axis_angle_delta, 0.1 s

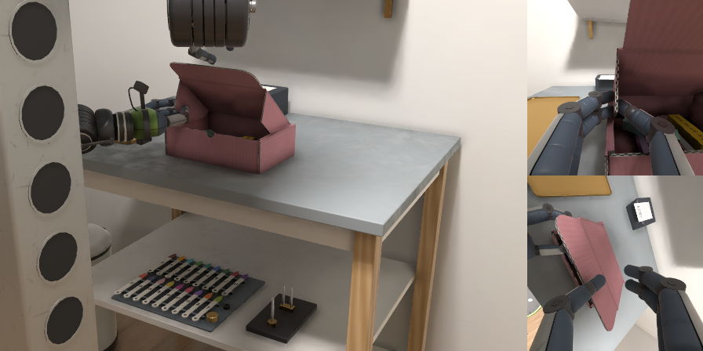R 422 -15 994, 64 8 -77, 75 -26 60, 26, tips 0 -22 146, 12 21 146, -12 21 147. L 448 96 855, 100 -7 6, -7 -99 -8, 0, tips 0 7 144, 12 -7 146, -12 -6 145. Base. Camera -609 -677 1170, 83 45 -34, 48 -88 2

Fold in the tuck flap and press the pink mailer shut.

right position: -1.7 -0.3 -2.6; rotation: -0.84 -0.27 -0.47 1.9; gripper: 2.6; thumb: 0.0 0.0 0.0; index: 0.0 0.0 0.0; middle: 0.0 0.1 -0.1
left position: 0.0 0.0 -0.1; rotation: -0.50 0.84 -0.20 0.1; thumb: 0.0 -2.2 -1.3; index: 0.0 1.9 -1.0; middle: 0.0 2.2 -1.2
base: 0.0 0.0 0.0
